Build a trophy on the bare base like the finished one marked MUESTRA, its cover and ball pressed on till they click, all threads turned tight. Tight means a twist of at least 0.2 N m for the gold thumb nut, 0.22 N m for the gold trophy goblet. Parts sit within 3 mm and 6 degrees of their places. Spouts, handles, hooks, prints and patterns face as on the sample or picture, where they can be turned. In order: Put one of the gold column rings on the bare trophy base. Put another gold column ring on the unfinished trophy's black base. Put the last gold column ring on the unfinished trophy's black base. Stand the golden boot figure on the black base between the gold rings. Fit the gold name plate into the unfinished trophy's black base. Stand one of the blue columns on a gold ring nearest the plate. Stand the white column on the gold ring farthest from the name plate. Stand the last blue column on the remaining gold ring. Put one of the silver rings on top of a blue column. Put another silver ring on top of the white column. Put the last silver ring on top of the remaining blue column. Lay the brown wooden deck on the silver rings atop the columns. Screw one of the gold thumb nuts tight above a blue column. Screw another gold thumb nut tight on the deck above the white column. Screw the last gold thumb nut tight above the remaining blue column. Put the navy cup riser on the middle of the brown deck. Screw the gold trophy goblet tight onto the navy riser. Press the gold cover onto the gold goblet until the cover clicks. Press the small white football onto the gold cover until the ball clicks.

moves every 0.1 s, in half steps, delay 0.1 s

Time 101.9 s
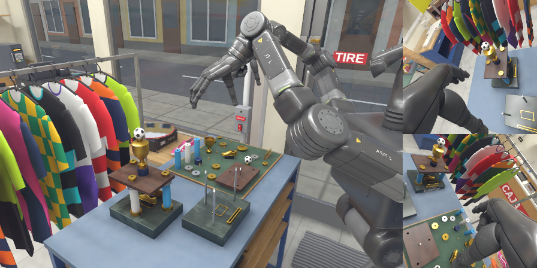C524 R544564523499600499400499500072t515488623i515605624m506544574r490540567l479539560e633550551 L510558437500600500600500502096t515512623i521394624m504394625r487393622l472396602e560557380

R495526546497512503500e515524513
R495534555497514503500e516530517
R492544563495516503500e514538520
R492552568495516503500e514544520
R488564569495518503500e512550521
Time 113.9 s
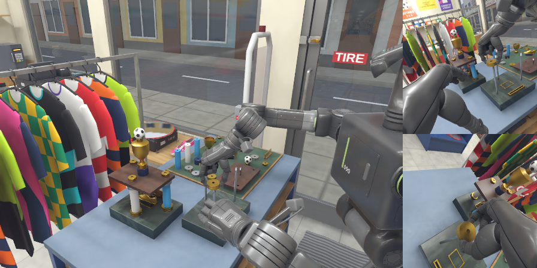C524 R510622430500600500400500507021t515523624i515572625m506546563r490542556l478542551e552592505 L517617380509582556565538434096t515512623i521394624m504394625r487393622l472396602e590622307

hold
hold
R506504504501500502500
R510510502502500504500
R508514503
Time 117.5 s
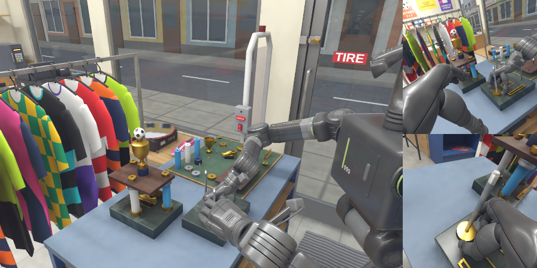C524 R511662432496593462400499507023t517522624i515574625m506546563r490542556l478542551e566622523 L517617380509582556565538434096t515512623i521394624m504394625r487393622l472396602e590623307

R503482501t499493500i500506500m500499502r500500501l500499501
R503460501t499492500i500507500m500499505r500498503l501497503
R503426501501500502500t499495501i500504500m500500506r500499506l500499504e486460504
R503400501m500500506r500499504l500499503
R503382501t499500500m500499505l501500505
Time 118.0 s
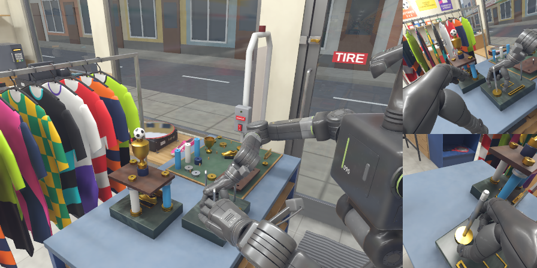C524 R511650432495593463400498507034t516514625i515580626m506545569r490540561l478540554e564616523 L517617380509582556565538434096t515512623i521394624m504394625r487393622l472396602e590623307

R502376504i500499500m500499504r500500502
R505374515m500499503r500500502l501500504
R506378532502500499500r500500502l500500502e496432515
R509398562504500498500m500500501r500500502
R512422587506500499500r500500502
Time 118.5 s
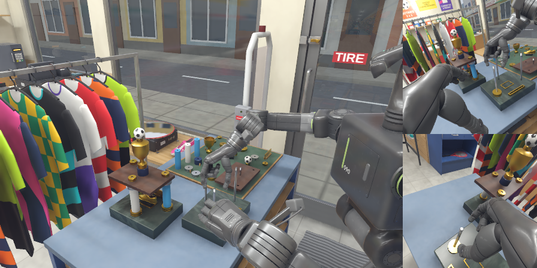C524 R512622437496593464400498507032t515514624i515579626m506543574r490540564l479539559e562601526 L517617380509582556565538434096t515512623i521394624m504394625r487393622l472396602e590623307

R515456610506500499500r500500502
R518484620508500498500
R517508622508500498500
R516518620508500498500e582500577
R516524620508500498500e588498572
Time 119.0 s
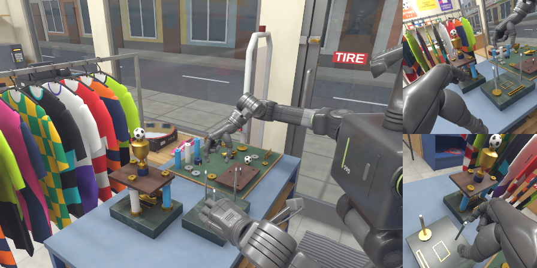C524 R515618465496595470400498507032t515514624i515579626m506543574r490540566l479539560e578599544 L517617380509582556565538434096t515512623i521394624m504394625r487393622l472396602e590623307

R519524621508500498500e595496568
R518524620506500499500
R518524620508500498500
R516524620508500498500
R518524620508500498500
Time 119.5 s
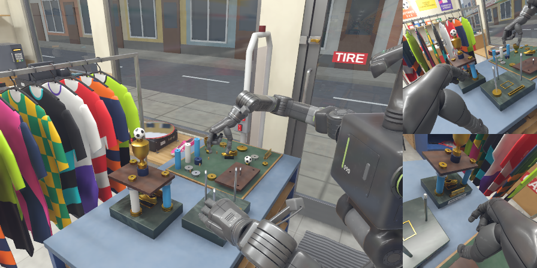C524 R519625495498597476400499507032t515514624i515579626m506543574r490540566l479539560e601598558 L517617380509582556565538434096t515512623i521394624m504394625r487393622l472396602e590623307

R517524618508502498500
R517524618508502498500
R516524620509500500500
R516524620509500500500
R516524620508500498500
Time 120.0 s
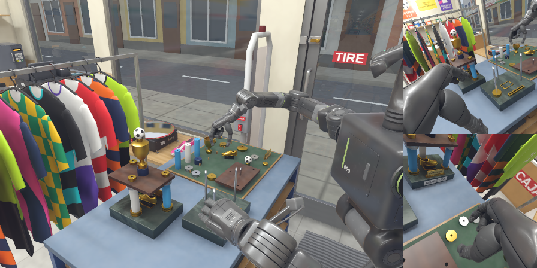C524 R523631525498598483400499507032t515514624i515579626m506543574r490540566l479539560e620594563 L517617380509582556565538434096t515512623i521394624m504394625r487393622l472396602e590623307

R517524618508500498500
R516524616508500498500
R515524619509502500500
R515524619509502500500
R516524620508500498500
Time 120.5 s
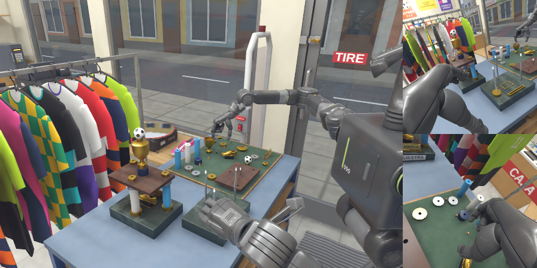C524 R526637554499599489400499508032t515514624i515579626m506543574r490540566l479539560e629591564 L518617380509582556565538434096t515512623i521394624m504394625r487393622l472396602e590623307

R517524618508500498500
R515524619508500498500
R516524616509500500500
R517524618509500500500
R517524618509500500500
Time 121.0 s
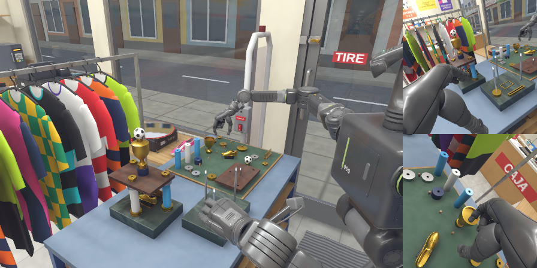C524 R530644584500600495400500508032t515514624i515579626m506543574r490540566l479539560e629591564 L518617380509582556565538434096t515512623i521394624m504394625r487393622l472396602e590623307

R514528612508500498500
R512546592508500498500
R508562565
R504562533
R503548512
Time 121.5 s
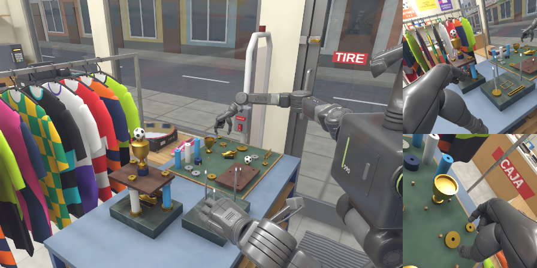C524 R533656604500600499400500508032t515514624i515579626m506543574r490540566l479539560e621596563 L517617380509582556565538434096t515512623i521394624m504394625r487393622l472396602e590623307

R502524499
R503508497
hold
hold
hold
hold
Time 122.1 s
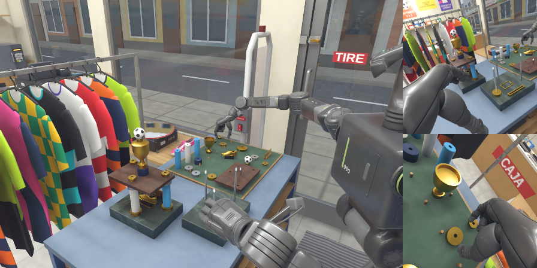C524 R533660604500600500400500508032t515514624i515579626m506543574r490540566l479539560e620597563 L517617380509582556565538434096t515512623i521394624m504394625r487393622l472396602e590623307

hold
R499496494
R498496492
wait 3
R503510497
R505524496
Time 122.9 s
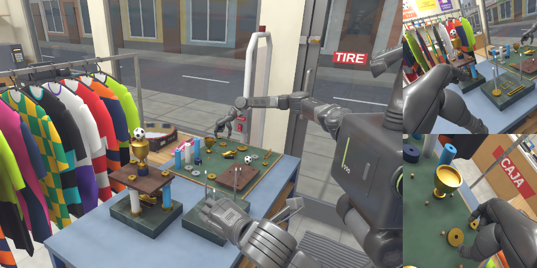C524 R533660604500600500400500508032t515514624i515579626m506543574r490540566l479539560e620597563 L517617380509582556565538434096t515512623i521394624m504394625r487393622l472396602e590623307

R506540495
R506544495
R505540497
R502530499
R502516499
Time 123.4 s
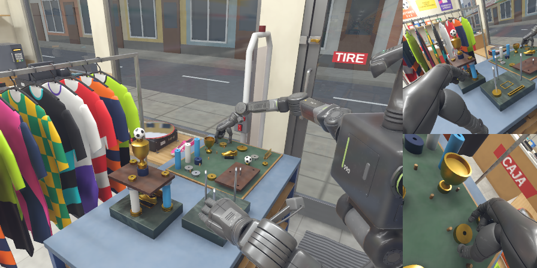C524 R534669603500600500400500508032t515514624i515579626m506543574r490540566l479539560e619599562 L517617380509582556565538434096t515512623i521394624m504394625r487393622l472396602e590623307

hold
R501498497502502499500
hold
Ri499500500
hold
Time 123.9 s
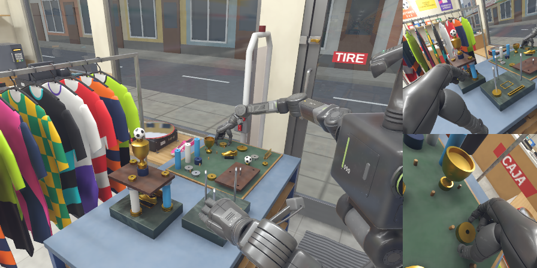C524 R534671603500600500400500509032t515514624i515579625m506543574r490540566l479539560e619600562 L518617380509582556565538434096t515512623i521394624m504394625r487393622l472396602e590623307

Rt500505500i500495500
Rt500511500i500490500
Rt500504500i500495500m500500499
R501500497500498500500t501508499i501491499m500500497r500500498l500500498
Rt501512498i502486497m500500497r500500497
R501498497500500500500m500500497r500500497l501500497
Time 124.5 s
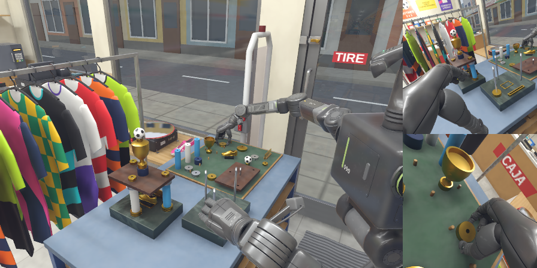C524 R533671603500600500400500508021t515522624i515573625m506544572r490540565l479539558e619600562 L518617380509582556565538434096t515512623i521394624m504394625r487393622l472396602e590623307

Rt500512498i501487497m500500497r500500497
Rm500500497r500500497l501501498
Rm500500497r500500497l500500498
Rt501512497m500500497r500500497l500500498
R501488497
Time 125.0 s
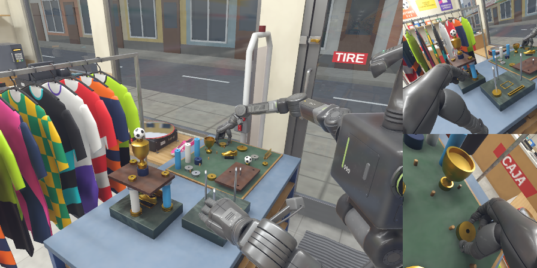C524 R534671603500600500400500509020t515522624i515572625m506544567r491540560l479540555e619600562 L518617380509582556565538434096t515512623i521394624m504394625r487393622l472396602e590623307

R501472497m500500497r500501497l500501498
R501442497
R501414497
R498394486m500501498r499501499l500501498
R494388468500498500500
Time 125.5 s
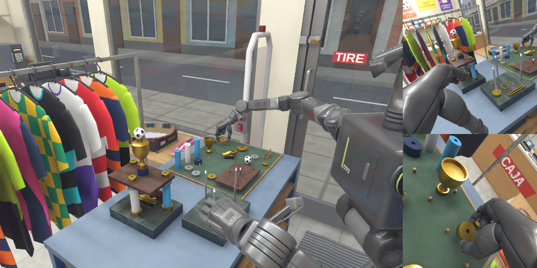C524 R533659603500600500400500509020t515522624i514572625m506544564r491541557l479541552e623595563 L517617380509582556565538434096t515512623i521394624m504394625r487393622l472396602e590623307

R489404439500496500500
R483430411500494500500r500502499
R480456390500494500500
R477470383500494500500
R476474381500494500500
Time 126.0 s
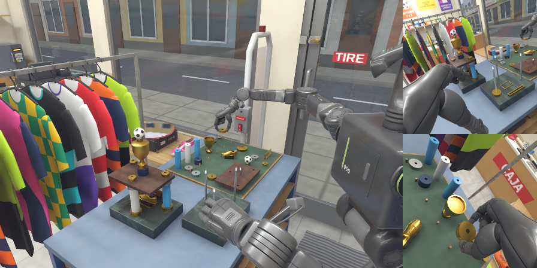C524 R530642584500600501400500505021t515522624i514572625m506545563r490543556l478542551e629591564 L518617380509582556565538434096t515512623i521394624m504394625r487393622l472396602e590623307

R476476381498494501500
R475476379498492501500
R476476377499492498500
R477476378499492498500
R477478378500494500500
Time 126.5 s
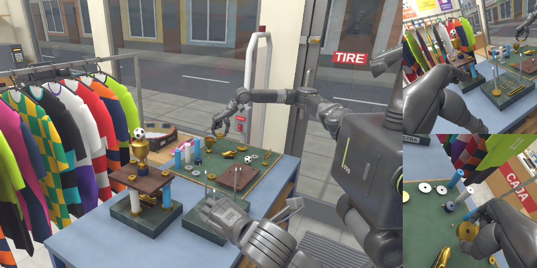C524 R524636556500600501400500499021t515522624i514572625m506545563r490543556l478542551e625593563 L518617380509582556565538434096t515512623i521394624m504394625r487393622l472396602e590623307

R476478381498494501500
R476476381498494501500
R477476383500494500500e435520488
R477476378500492500500
R478476380500492500500
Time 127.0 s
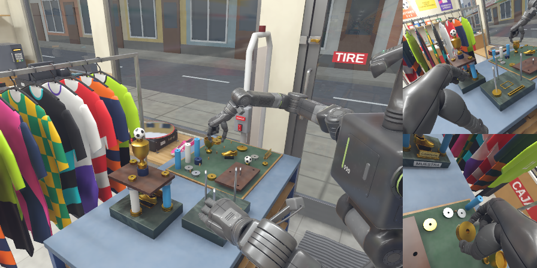C524 R518631527500600500400500494021t515522624i514572625m506545563r490543556l478542551e610598561 L517617380509582556565538434096t515512623i521394624m504394625r487393622l472396602e590623307

R478476380500492500500
R478476380500494500500
R478478380500494500500
R479478382500494500500
R479478382500494500500
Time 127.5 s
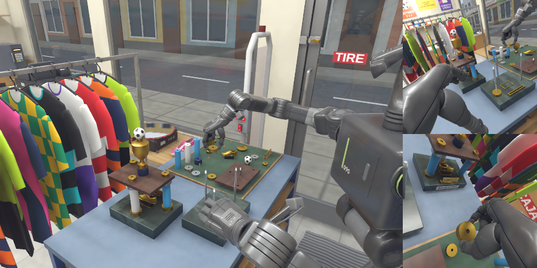C524 R512626498500600500401500489021t515522624i514572625m506545563r490543556l478542551e589603551 L517617380509582556565538434096t515512623i521394624m504394625r487393622l472396602e590623307

R478476380500494500500e411496436
R479476382500492500500
R479476384500492500500t499512498i502487498
R480478390498494501500
R485486410499496503500
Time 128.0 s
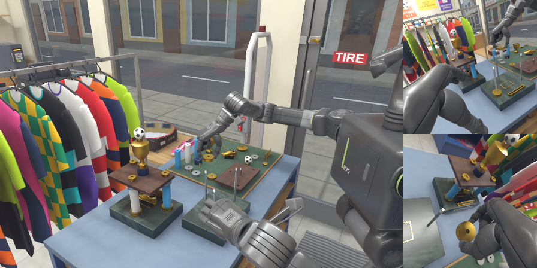C524 R506621469501600500402501483021t514522624i515571625m506545563r490543556l478542551e568601534 L517617380509582556565538434096t515512623i521394624m504394625r487393622l472396602e590623307

R489498439
R496506469500498500500
R499504489t502513497
hold
hold
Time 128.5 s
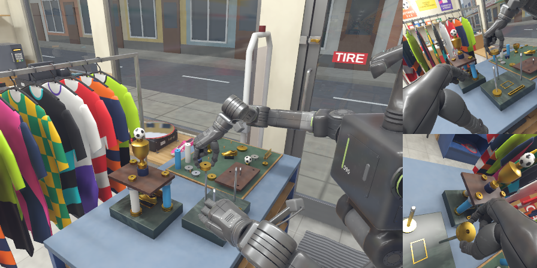C524 R504621458500600500402500481021t514522624i515571626m506545563r490543556l478542551e564602527 L517617380509582556565538434096t515512623i521394624m504394625r487393622l472396602e590623307

hold
R503498501
hold
R503498503
R504498505
hold
R503498503
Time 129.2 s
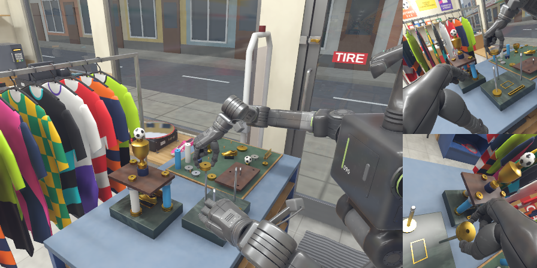C524 R504621458500600500402500481021t515522624i515571626m506545563r490543556l478542551e564602528 L517617380509582556565538434096t515512623i521394624m504394625r487393622l472396602e590623307

hold
hold
R505506502
R505512502498500501500
R505516502
R503512503
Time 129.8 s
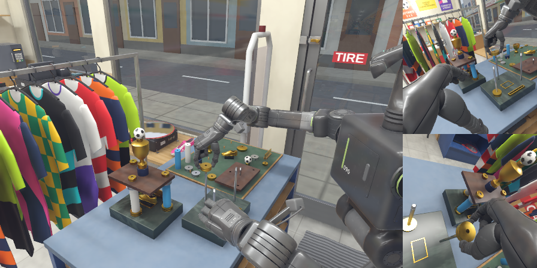C524 R505623459500600500402500481021t515522624i515571626m506545563r490543556l478542551e565603529 L517617380509582556565538434096t515512623i521394624m504394625r487393622l472396602e590623307

R503510501
R503508501
hold
hold
hold
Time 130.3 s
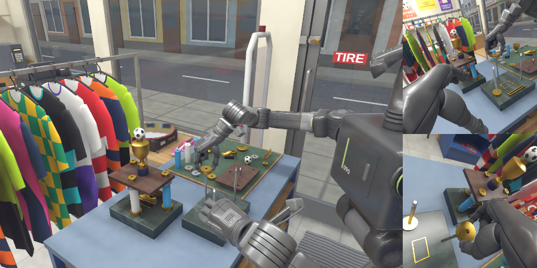C524 R505625459500600499402500481021t515522624i515571626m506545563r490543556l478542551e565604529 L517617380509582556565538434096t515512623i521394624m504394625r487393622l472396602e590623307

R501512502496500500500
R502526504491500500500
R501534506480500496500
R502532508471500494500
R502532508464500493500e538530535
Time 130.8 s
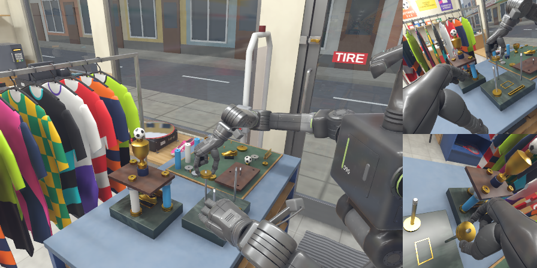C524 R505631459502599488402500481021t515522624i515571626m506545563r490543556l478542551e569609532 L517617380509582556565538434096t515512623i521394624m504394625r487393622l472396602e590623307

R502532508462500493500
R502538508464500494500
R501550506472500496500
R502564504483500497500
R501570502
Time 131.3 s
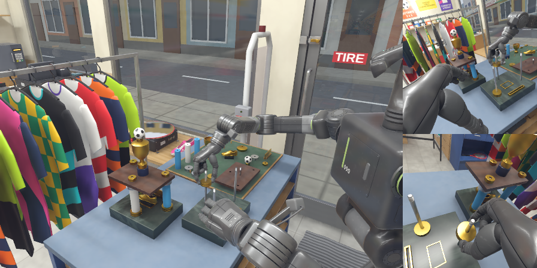C524 R505642459507593463402500481021t515523624i515572626m506545563r490543556l478542551e577617539 L517617380509582556565538434096t515512623i521394624m504394625r487393622l472396602e590622307

R503572501
R503568501
R503562501
R503552501498500501500
R503540501
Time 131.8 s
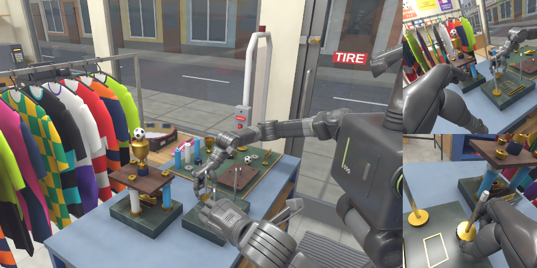C524 R505658459507592463402499481021t515523624i515572626m506545563r490543556l478542551e581624538 L517617380509582556565538434096t515512623i521394624m504394625r487393622l472396602e590622307

R503530501
hold
R503504501
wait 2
Rt501506499i501493499
Rt499500500i499500500
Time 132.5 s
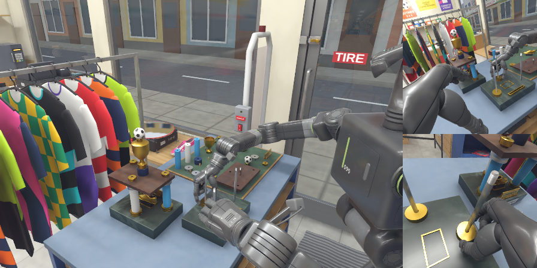C524 R505662459507592462402499481021t515523624i515572626m506545563r490543556l478542551e582626538 L517617380509582556565538434096t515512623i521394624m504394625r487393622l472396602e590622307

Rt500499500i500501500
Rt500499500i500502500
Rt500498500i500502500
R502498499t500497500i500503500
R503484501t499492500i500508500m500499504r500498504l500499503
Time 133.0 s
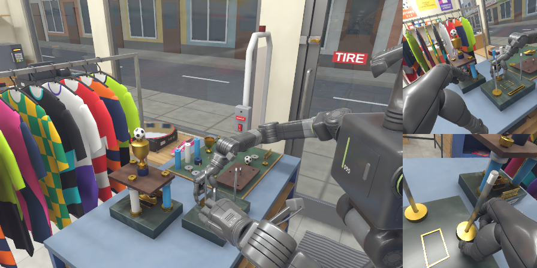C524 R505662459507592462402499481023t516521624i515574626m506545563r490543556l478542551e582626538 L517617380509582556565538434096t515512623i521394624m504394625r487393622l472396602e590622307

R503468507503500501500t499491500m500498507r500499504
R506460537508494503500t500495500m500499509r500498507l500498506
R511468572515488504500t500499501i500500499l500499504
R516482601518482505500i500498500m500501504r500500503l500500502
R521494612520480506500t500501500r500500502l501500502e548460551
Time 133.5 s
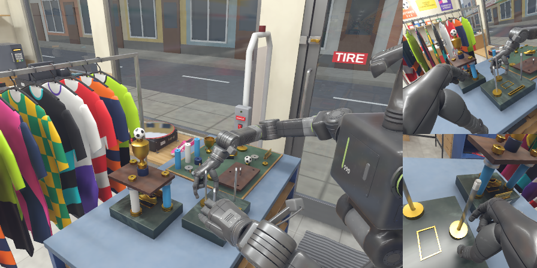C524 R506656469507595469403499476034t515513625i515580625m506543572r490540563l478539557e585620544 L517617380509582556565538434096t515512623i521394624m504394625r487393622l472396602e590622307

R519502617520478506500m500500502r500500502e551460549
R519502617523478507500
R519502617521480508500r500500501l500500501
R521502616522480510500l500500501
R521504612521480508500
